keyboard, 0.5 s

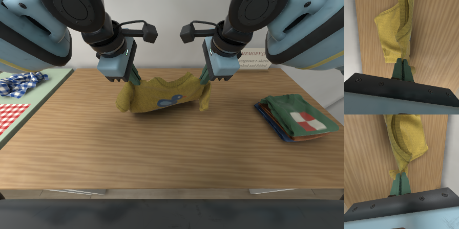R 100 217 311, -11 93 34, -11 -35 93, 3. L -111 215 305, 12 93 35, -10 36 -93, 4. Base. Head 0 52. Camera 1224, 0 79 62, 100 0 0

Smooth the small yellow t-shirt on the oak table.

R> d1 r55 w51 i10 q1 j1 z2 L> d1 r55 w52 i10 l1 x4
